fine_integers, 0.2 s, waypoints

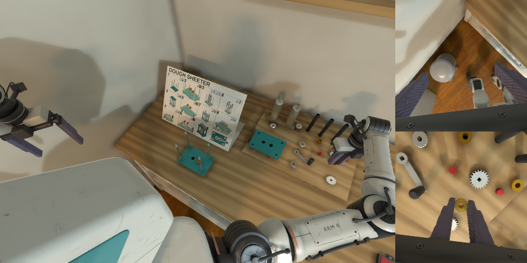R 228 -761 62, 0 0 -100, -33 -94 0, 24. L 509 222 348, 0 0 -100, 0 -100 0, 128. Base. Camera 44 -180 890, 54 -8 -84, -30 -95 -10
22812,-76148,6193,-30960,5298,-14,2379,50885,22228,34839,31412,7,-4,12800,0,0,0

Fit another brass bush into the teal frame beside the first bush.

24127,-73087,9358,-30986,5476,-40,143,50847,22334,34833,31410,4,0,12800,-36,9,-4
